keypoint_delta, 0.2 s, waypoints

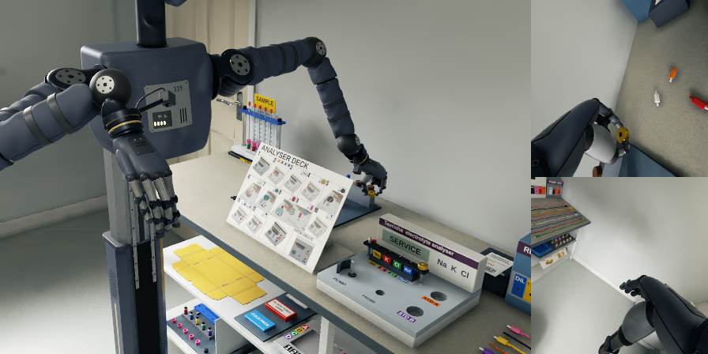R -181 435 875, 0 100 0, 65 0 -76, 96, tips 15 -12 123, 21 106 124, 4 106 125, -13 107 122, -28 104 102. L 387 770 1728, -1 95 30, -100 0 -2, 12, tips 16 -28 124, 16 -65 125, 6 -45 63, -10 -42 56, -22 -41 51. Base. Camera 894, 1 39 92, 100 -3 0

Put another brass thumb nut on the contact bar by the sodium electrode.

R500500500t500500500 L505467446520500501496500497t501483495i503517494m500500500r500499500l500500500 B500500500
